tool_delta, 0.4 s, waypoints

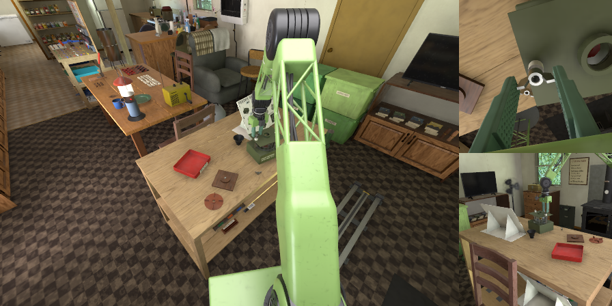R 167 702 913, 0 100 0, 88 0 48, 40. Base. Head -8 43. Camera 892, 0 68 73, 100 0 0

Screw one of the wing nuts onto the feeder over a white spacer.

R500500503500500526490 B500500500 E499500
